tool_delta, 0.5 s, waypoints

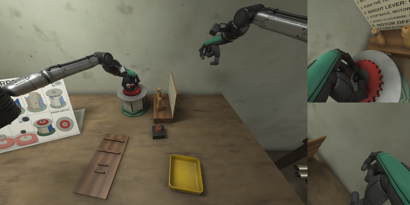R 260 220 555, 8 99 8, -34 -5 94, 32, tips 16 14 108, 16 80 109, 6 43 74, -10 40 66, -21 39 59. L -119 360 531, 1 100 1, -67 2 -74, 8, tips 20 -31 107, 18 -63 108, 7 -45 62, -10 -43 56, -22 -42 51. Base. Head 0 36. Camera 498, 0 65 76, 100 0 0

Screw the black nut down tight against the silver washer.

R500500500500500500501t500500500i500500500m500500500r500501499l500500499 L498500501499500500512t496509501i499494500m500502509r500503507l501502506 B500500500
